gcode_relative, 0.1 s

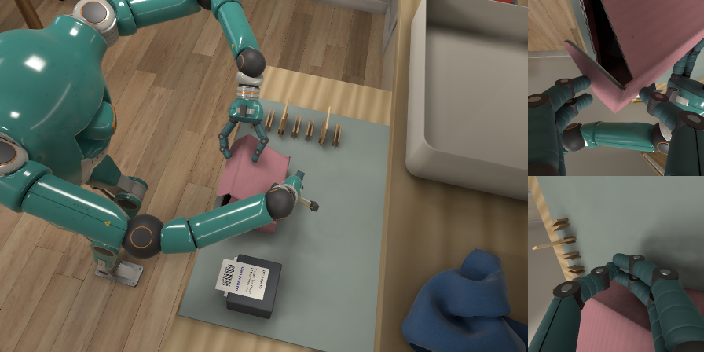R 689 34 860, 17 69 -71, -17 -69 -71, 0, tips 0 -4 145, 12 4 146, -12 4 146. L 527 33 950, 9 -72 -69, 99 1 12, 56, tips 0 36 146, 12 -37 147, -12 -36 147. Base. Camera 658 -561 1828, -6 53 -85, 97 22 7

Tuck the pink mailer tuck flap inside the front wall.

T2 G91 G1 X3.0 Y0.3 Z-3.1 A0.1 B-0.2 C0.0 S55.0
